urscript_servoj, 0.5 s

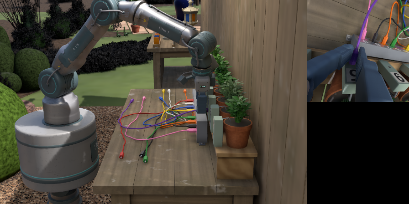R joints 29 38 75 12 73 -29, 600 -257 138, 2 22 -98, 6 97 22, 12. Torso joints 106. Base. Camera 425 -1588 610, 0 95 -31, 100 -1 -3
servoj([0.5042, 0.6566, 1.3057, 0.2113, 1.2705, -0.5127])
rq_move(221)
set_torso([0.106])
set_base([0.000, 0.000, 0.0000])

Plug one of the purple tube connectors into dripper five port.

servoj([0.5074, 0.6484, 1.3159, 0.2114, 1.2705, -0.5160])
rq_move(193)
set_base([0.000, 0.000, -0.0001])
